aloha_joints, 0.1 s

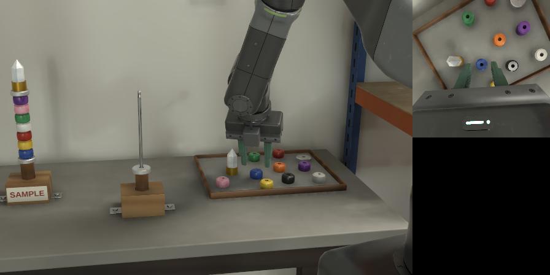R joints -3 63 85 -52 19 -93, 686 -67 52, 33 -24 -91, -60 -80 0, 39. Torso joints 527. Camera -311 465 465, 88 -37 -31, -38 -92 0
[-0.049, 1.108, 1.491, -0.910, 0.333, -1.615, 0.35, 0.527]

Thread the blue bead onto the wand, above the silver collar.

[-0.037, 1.149, 1.476, -0.976, 0.310, -1.557, 0.35, 0.527]
